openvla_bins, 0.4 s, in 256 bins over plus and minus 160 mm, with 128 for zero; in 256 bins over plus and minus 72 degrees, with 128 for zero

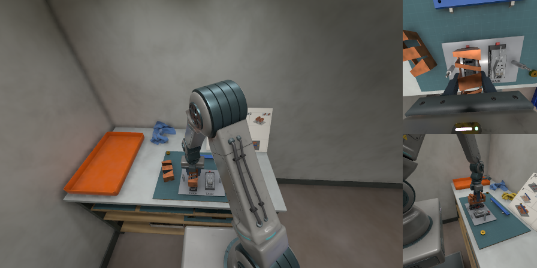R -41 208 783, 0 73 69, 100 3 -4, 47. Base. Camera 1594, 0 -73 -69

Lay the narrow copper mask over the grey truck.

127 129 129 128 128 128 84 128 128 128
